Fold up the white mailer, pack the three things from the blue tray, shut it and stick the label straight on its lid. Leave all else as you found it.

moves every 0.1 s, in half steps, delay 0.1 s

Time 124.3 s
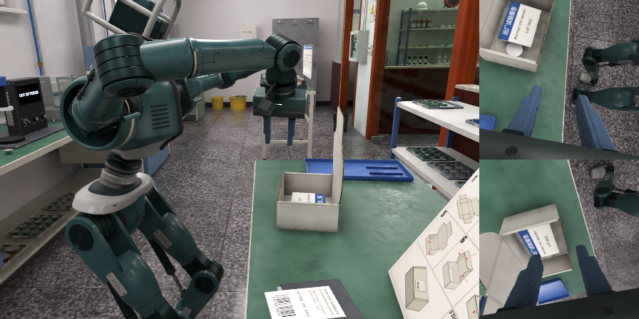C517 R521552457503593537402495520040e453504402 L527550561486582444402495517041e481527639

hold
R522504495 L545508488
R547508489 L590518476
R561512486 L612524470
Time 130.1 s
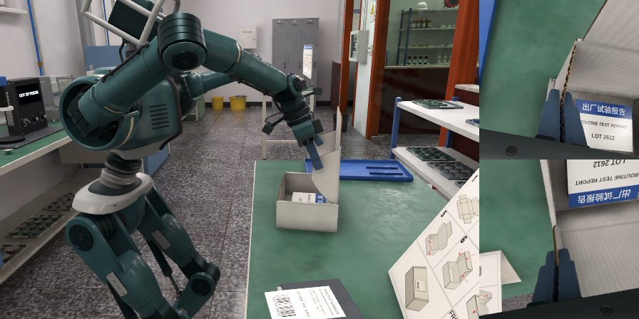C517 R549573472539592493517500599002e474494433 L562571527558580488480500402002e511515604

R492512516500530493500e510498525 L493510489497470493500
R485518512498520485500e505500508 L486516496496480483500
R476526509495508474500e499500494 L477522502495492474500
R472530504494500468500e499510483 L475528506494500468500
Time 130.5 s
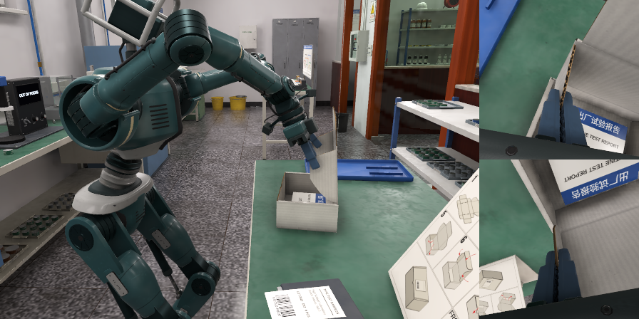C517 R547574475545588485534499594002e474492436 L559573525566575497498498400002e513515599

R473534502494498468500e506528478 L477530507495502466500
R476536501493498470500e516538482 L480532506497502467500
R478536501493496470500e520550482 L481534507497504467500
R480538497491494469500e523552489 L483534508498506466500
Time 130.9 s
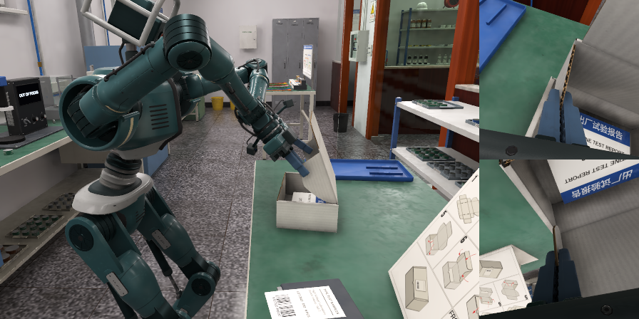C517 R541579476567571481532495595002e475496433 L553577526584554493496494400002e514521600

R483536497490494470500e524546503 L486532508500506469500
R492524498496496483500 L492522505502504482500
R499512497
hold
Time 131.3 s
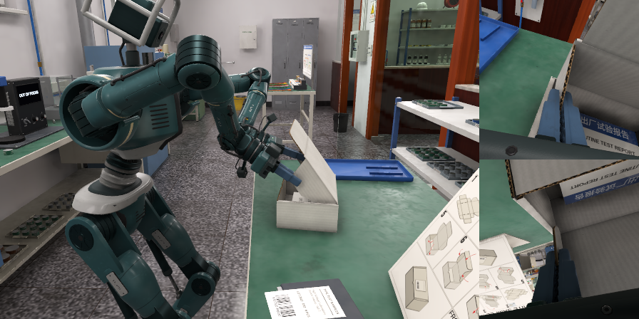C517 R537585477582554481526495596002e479505433 L549583528593533488489493401002e515529598

hold
R501502498500500500500
hold
hold
hold
R500500500500500500500
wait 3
R501500498500500500520
hold
hold
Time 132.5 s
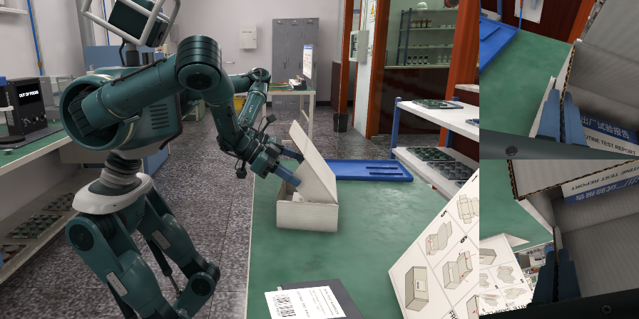C517 R537585477582554480526496597002e479505433 L549583528593533488489493401002e515529598

hold
hold
R503500502
R497496501502500504500
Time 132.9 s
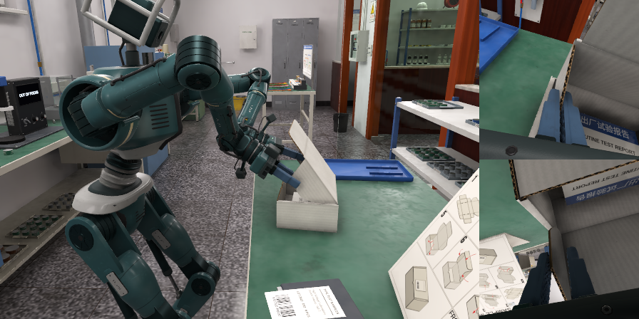C517 R537585476582554481526496597022e479505433 L549583528593534488489493401002e515528598

R468476502507498516500
R447456495507490528500
R454458472501470536500e417450414
R475468452499452539538e398468395 L504506500
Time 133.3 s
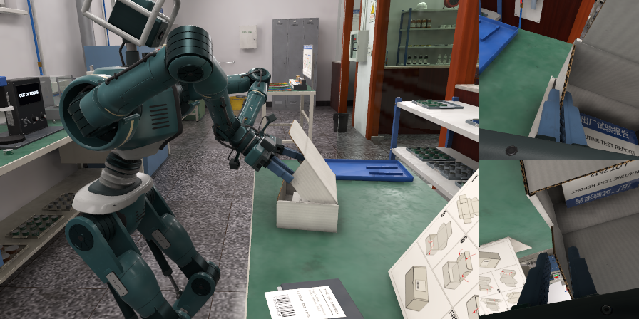C517 R531580476576563485523496597022e474499427 L549583528593534488489493401002e515528598

R492472455495448535500e410468426 L504508500501500498500
R500470469490450527500e434452478 L504510500502500497500
R506468483486452522500e457454504 L503510502502500497500
R511462493481450519500e480488495 L503512502501502494500
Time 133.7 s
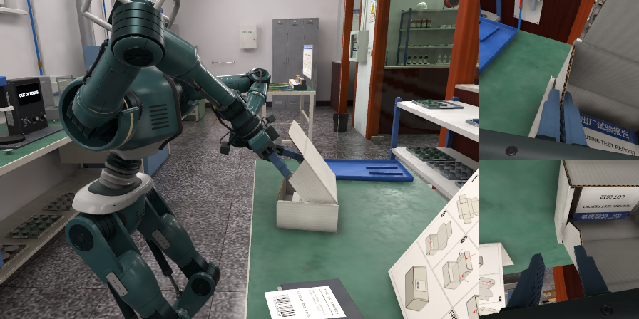C517 R527573467560580506488502599041e455490413 L549583528594532487489493401002e516529598

R514462499475448518500e502526478 L503514502502502492500e501522503
R516460501470444519500e519538481 L505514503501502491500e500530504
R519456500467438520500 L505514503501502491500e497532505
R520454505467436520500 L505516503502502489500e498530503
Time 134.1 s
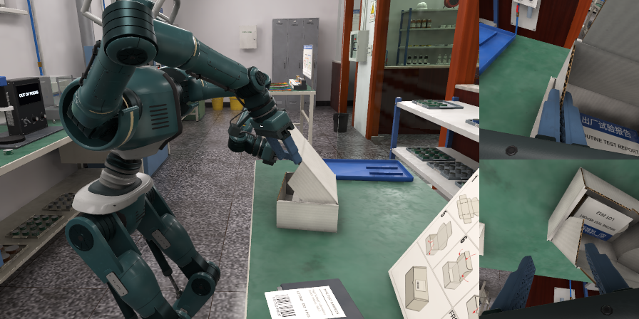C517 R530565466544589511451514586060e455492410 L549585528595526485487494401002e515533598

R519456512470438519500 L505514503501502491500e496530502
R517462529471442517500 L505512503500500493500e498522503
R514472553473448517500 L505510503500500496500e496520507
R512484583478458512500 L506508501501500498500e496516507
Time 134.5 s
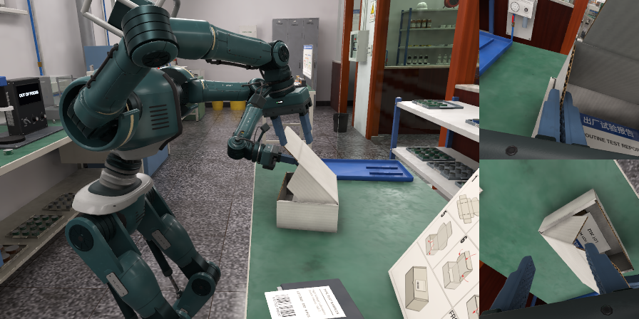C517 R534555469527596506416520551060e462492418 L548587528597518483484495401002e515539599

R508496606482464510500 Le495518509
R511508615486474508500 L506506501
R516516615490484505500
R513516578494492501500
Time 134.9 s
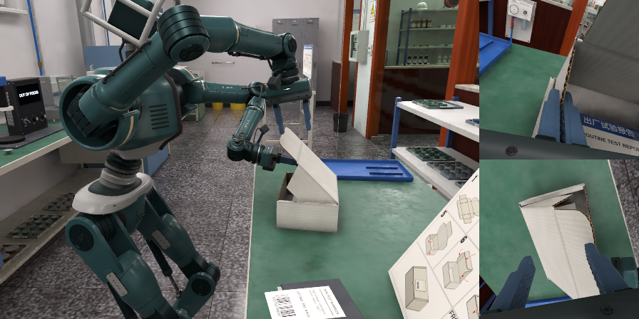C517 R536554494517598497404517522060e477492444 L548587528597517483484495402002e514542601

R506508532
hold
hold
hold
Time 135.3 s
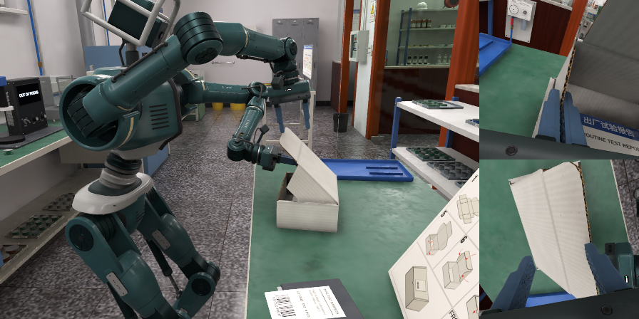C517 R537555501517598496404518520060e478493448 L548587528597517483484495402002e514542601

hold
hold
R504500498
hold
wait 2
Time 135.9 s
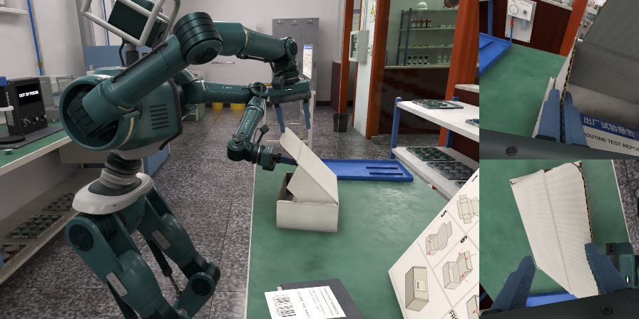C517 R538555501517598496404518520060e478493447 L548587528597517483484495402002e514542601

R492524502502500501500
R482546503
R482556503
R490562501
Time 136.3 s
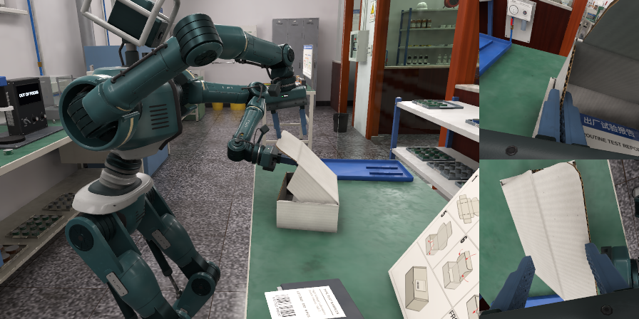C517 R535560501517599497403517520061e478494446 L548587528597517483483495402002e514542601

R502564497e511516502
R515562495
R530558493499500502500
R539552491501500506500
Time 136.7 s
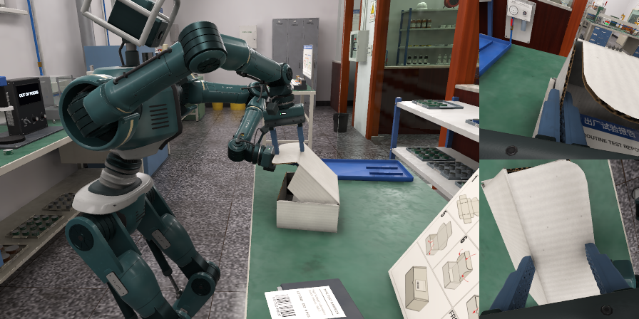C517 R535572501516599497403516520061e480497446 L549588528597517483483495402002e514542601

R530536493
R515520495500500500500 L502498501500498500500
R507512497
hold
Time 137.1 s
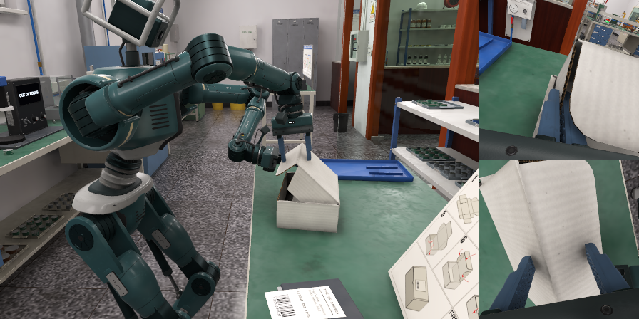C517 R539577501513599498403513520061e483503447 L549588529597518483483495402002e514542601

hold
hold
L500500500500500500500
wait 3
L500500500500500500500
hold
hold
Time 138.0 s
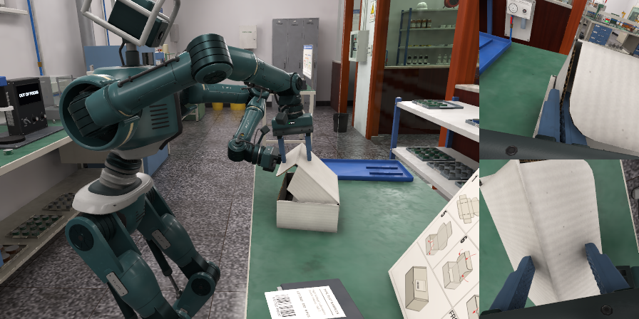C517 R539578501513599498403513520061e483503447 L548588529597518482483495402002e514542601

hold
L500500500500500500520
hold
L501500498
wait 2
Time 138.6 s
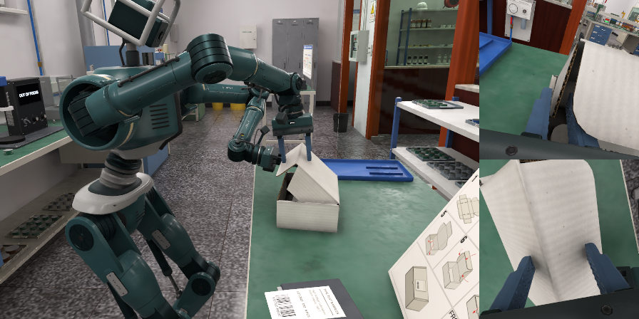C517 R539578501513599498403513520061e483503447 L549588529597517482483496402022e514542602

L481494505e495510509
L451486515501500503500e484526530
L455484527502508508500e467516562
L490486536505520515500e451474594
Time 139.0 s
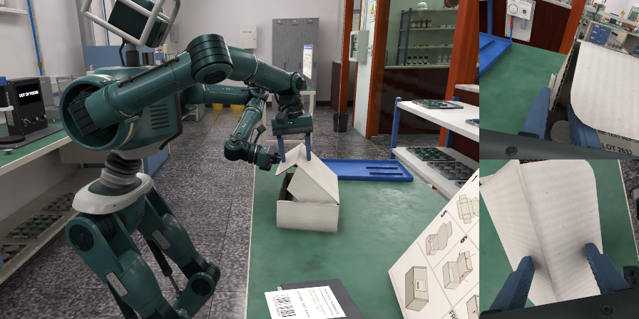C517 R538577501512599498403512520061e483503447 L544587530597518482483496402022e512545604

L516486543507526519500
L525488543506528520500
L525494543507530523500
L524494545508530521500e404474587
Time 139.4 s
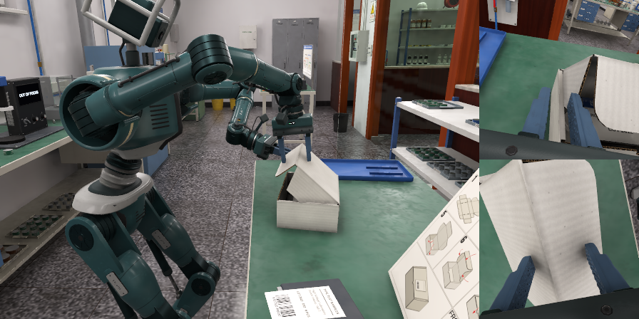C517 R539578501512599498403513520061e483504447 L544584539589531468467498406022e499537625

R508512495500500504500 L518492532505524515500e427490558
R516524493501500510500
R520532494503500511500 L502500501
R518534494501500506497
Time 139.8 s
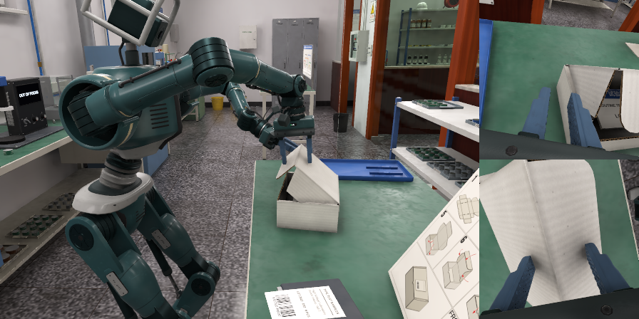C517 R540580500509600499403509521061e485506448 L548583545579542455452497412022e485533637

R509530496497500493500
R499530497494500480500
R497530498493500472500
R494530499494500471500
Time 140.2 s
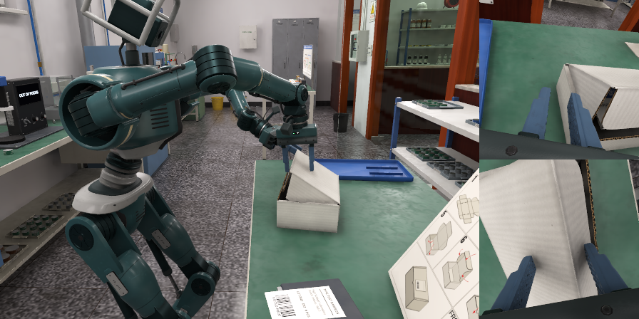C517 R540587500515599497403515521059e485507448 L548583545579542455452497412022e485533637

R488526500
R481524500498500499500
R478522501502498515500
R477522502505498526500
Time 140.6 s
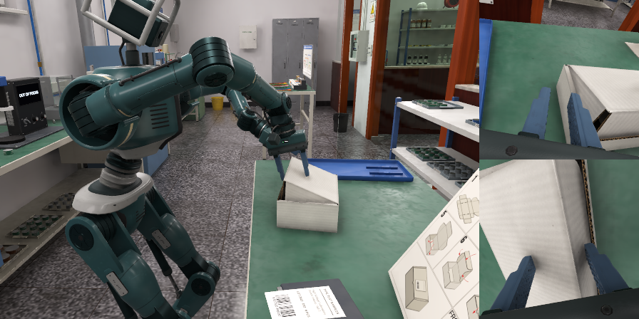C517 R538591501524597496405524520060e484505448 L548583545579542455452497412022e485533637

R479520504506500532500
R483520504506500532500
R488520504507500530500
R495520504506500525500
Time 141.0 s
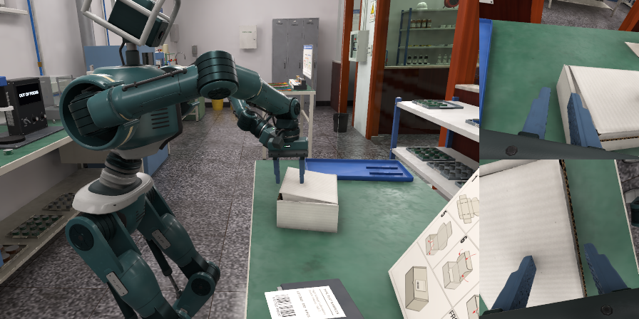C517 R534595501504600500402504520058e487513447 L548583545579542455452497412022e485533637

R499518502502500515500
R500516500
R499512502501500503503
hold
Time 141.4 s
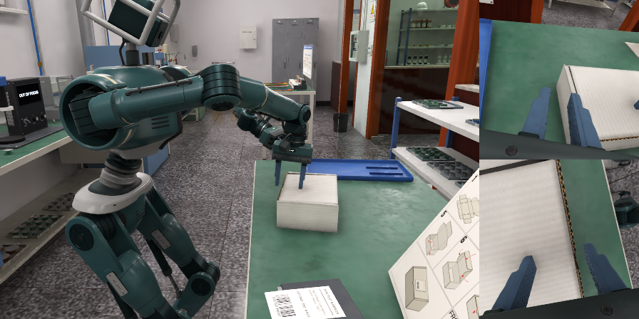C517 R533598501492600502402492521057e488518449 L548583545579542455452497412022e485533637

hold
hold
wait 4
L504502500
hold
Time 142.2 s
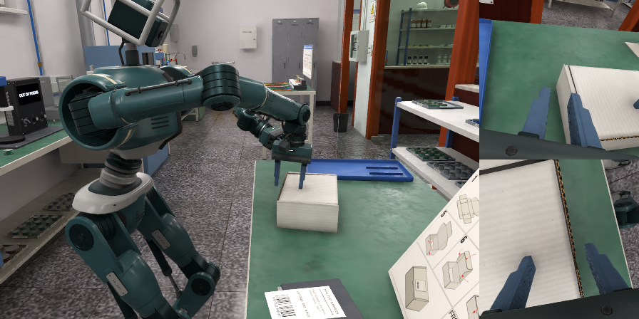C517 R533598501492600502403492521060e488518449 L548583545579542456452497412022e485533637

hold
R500504500
R499466494502498501500 L503500499502502501500
R496428483501498498478 L501500498502504501478
R489432449500496493500e471444447 L499496497504512500500
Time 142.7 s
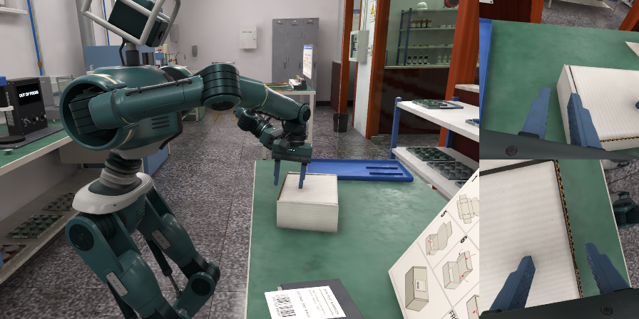C517 R533595501491600502402491520060e488517448 L548583545579542455452497412022e485533637

R479466412498494487500 L500498496508520498500
R475492391499492486500 L503498495513524498500
R472502384501492484500 L501498494512526500500
R472506382499492483500 L501498494512528500500
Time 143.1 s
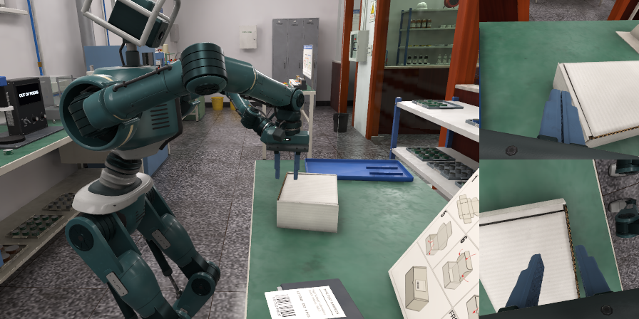C517 R529586485500600502401500516038e480507432 L549583544573545448441503419000e483532639

R472504382499492483500e427488406 L501498494513528498500e493494503
R472504382499492483500e421494411 L503498495513528498500
R474504383499492483500e414506414 L501498494513528498500e501488498
R474506383501492484500e406530412 L501496494513528498500
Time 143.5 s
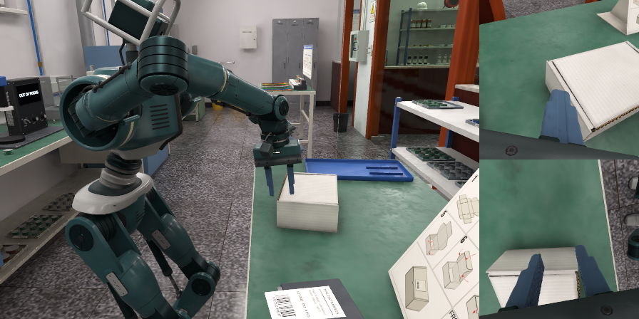C517 R523587459514599502401513510038e464505410 L549582543561550438426509434000e481530639

R474506383501492484500e400544418 L500498493512528500500e510474492
R474504393498492485500e404552431 L501498494510524499500
R478502402497494486500e409550446 L499500497510522499500e513468487
R477504399499494486500e407544460 L501498498511524497500
